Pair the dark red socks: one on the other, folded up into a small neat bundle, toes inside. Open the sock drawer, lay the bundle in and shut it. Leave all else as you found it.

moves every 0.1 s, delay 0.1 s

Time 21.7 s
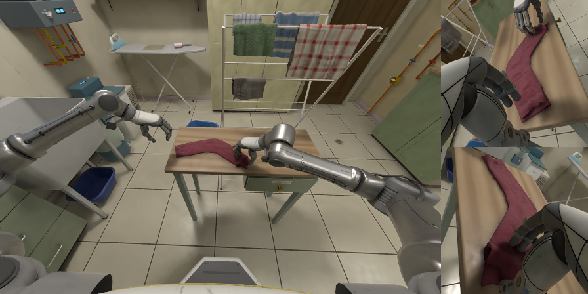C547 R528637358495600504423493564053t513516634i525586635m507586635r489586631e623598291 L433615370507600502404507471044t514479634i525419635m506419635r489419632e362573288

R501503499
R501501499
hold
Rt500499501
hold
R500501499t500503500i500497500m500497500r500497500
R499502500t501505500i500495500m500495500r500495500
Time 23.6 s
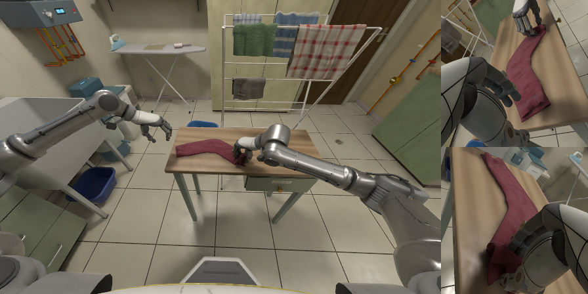C547 R525638360495600505423493564026t515526635i524569635m507567636r489568631e619599294 L433615370507600502404507471044t514479634i525419635m506419635r489419632e362573289

R498502501t501506500i500495500m500494500r500496500
R499502501t501506500i501494500m500494500r500496500
R499502501t501506500i501495500m500494500r500496500
R499502500t501506500i500495500m500494500r500496500
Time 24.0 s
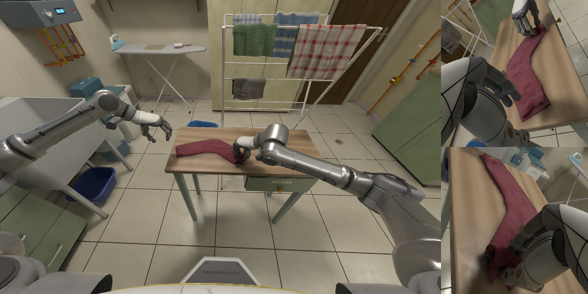C547 R523638361495600505423493564012t516533635i525562636m507561636r489563631e618600295 L433615370507600502404507471044t514479634i525419635m506419635r489419632e362573289

R499502500t501506500i500495500m500494500r500495500
R499503500t501507499i500495500m500498499r500495500
R499503500t501508499i500494499r500495500
R499503500t501505499i500497499m500498499r500495500
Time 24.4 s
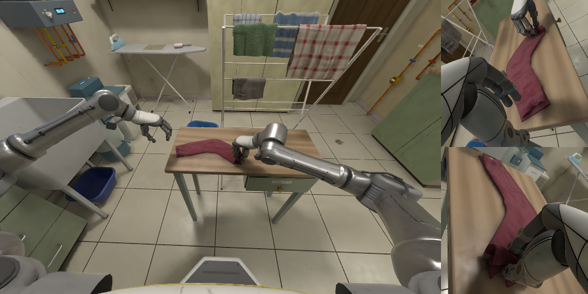C547 R522638362495600505423493564004t516536635i525556636m507557636r489557631e618600296 L433615370507600503404507471044t514479634i525419635m506419635r489419632e362573289

R499502500t502519494i498492497m499493498r500495500
Rt504535485i496484492m499489495
Rt507546475i494477487m499485492
Rt506545475
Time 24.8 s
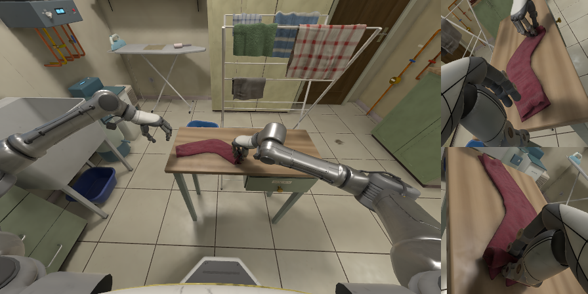C547 R522638363495600505423493564001t516538635i523555635m506556635r489552631e617600296 L433615370507600502404507471044t514479634i525419635m506419635r489419632e362573289

R501501500t506545476i496476487
R501500499t506544476m503487493
R500498499t506544476
R499494500499500498500t506543476i494476488e499491508
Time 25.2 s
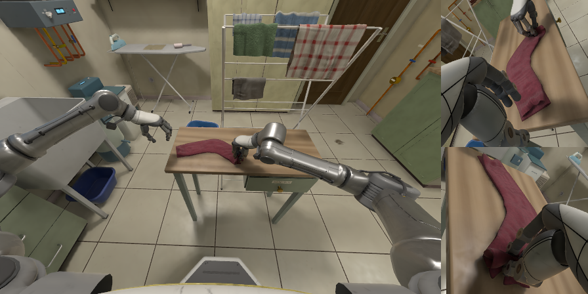C547 R522637362495600505423493564000t517540634i525555635m508555635r489551631e617600296 L433615370507600502404507471044t514479634i525419635m506419635r489419632e362573289

R497489502497499496500t506544476m496486493
R494483504495498494500t506544476
R491480507494497492500t506544476
R487480510492495489500t506544476i494476487m499486492
